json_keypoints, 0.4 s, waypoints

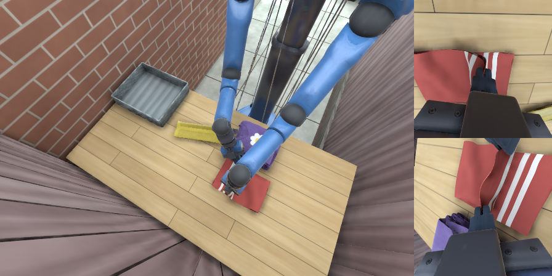R 532 56 91, 23 60 -77, 48 -76 -44, 3. L 652 62 87, 6 -7 -100, -18 -98 6, 3. Base. Camera 825 76 977, -34 -23 -91, -50 87 -3
{"right": {"points": [504.1, -16.1, 183.2, 526.8, 64.3, 96.3, 537.8, 46.8, 86.1]}, "left": {"points": [644.7, 70.8, 206.0, 649.8, 50.8, 87.2, 653.9, 73.5, 85.8]}, "base": [0.0, 0.0, 0.000]}

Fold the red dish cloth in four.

{"right": {"points": [508.7, -51.2, 153.9, 525.2, 31.3, 67.4, 537.6, 12.2, 55.4]}, "left": {"points": [639.6, 31.9, 176.4, 648.8, 18.3, 57.1, 652.4, 38.1, 56.8]}, "base": [0.0, 0.1, 0.000]}
